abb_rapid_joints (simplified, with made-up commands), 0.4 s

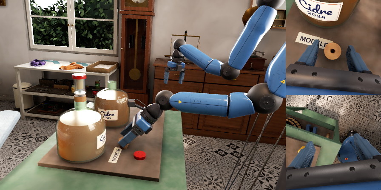R joints 31 13 103 1 -111 -149, 454 -438 162, 7 -2 -100, -88 -48 -5, 94. L joints -14 14 72 -17 -47 -154, 650 124 58, 66 6 -75, 9 -100 0, 66. Torso joints 785. Base. Camera 517 861 483, 9 -95 -31, -99 -11 5
T_ROB_R: MoveAbsJ [31.2,12.5,102.6,1.1,-111.0,-149.3], v10, fine, tool0;
T_ROB_R: g_MoveTo 94.0;
T_ROB_L: MoveAbsJ [-13.9,13.5,72.2,-17.4,-46.8,-153.6], v10, fine, tool0;
T_ROB_L: g_MoveTo 66.0;
Set_torso [785.3];
Set_base [0.0,0.0,0.0];

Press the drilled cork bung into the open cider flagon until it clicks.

T_ROB_R: MoveAbsJ [31.3,12.5,102.6,1.1,-111.0,-149.3], v10, fine, tool0;
T_ROB_L: MoveAbsJ [-13.7,13.4,72.0,-16.9,-46.1,-154.3], v10, fine, tool0;
T_ROB_L: g_MoveTo 26.0;
Set_base [0.0,-0.1,0.0];
